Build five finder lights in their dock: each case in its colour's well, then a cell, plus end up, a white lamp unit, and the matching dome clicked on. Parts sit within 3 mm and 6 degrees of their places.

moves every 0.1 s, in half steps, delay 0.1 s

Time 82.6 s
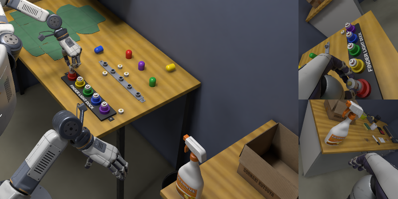C544 R479776457500600500599500487096t515488623i521606624m504606625r487607622l472604602e403772412 L424830649500600500420500561017t514471624i523439626m506439625r490458556l478458551e334744668

L502504501502500501500
L503508499
L503512499
L501516498501500503500
L500518500
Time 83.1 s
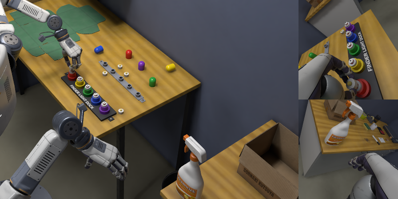C544 R479776457500600500599500487096t515488623i521606624m504606625r487607622l472604602e403772412 L424831649499600501420499561017t514471624i523439626m506439625r490457556l478458551e335744669

L500516500
L499510502
hold
hold
hold
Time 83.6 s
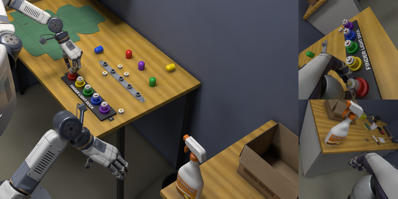C544 R479776457500600500599500487096t515488623i521606624m504606625r487607622l472604602e403772412 L424834650498600501421498561017t514471624i523439626m506439625r490457556l478458551e337745670

Lt501493499i499505499m500502500
Lt500498500i500502500m500501500
Lt500501500i500499500m500499500
Lt500503500i500497500m500497500
L500502500t500504500i500495500m500495500
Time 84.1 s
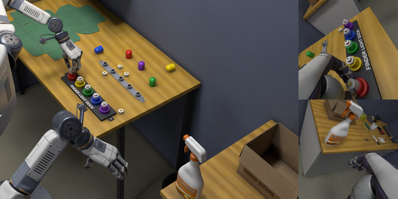C544 R479776457500600500599500487096t515488623i521606624m504606625r487607622l472604602e403772412 L424834649498600501420498561020t514473624i524438626m506438625r490457556l478458551e337745670

hold
Lt501500500i500495500m500496500r500500503l500501503
Lr500501503
Lt501499500i500498499m500498500r500502507l501502506
Lr500501504
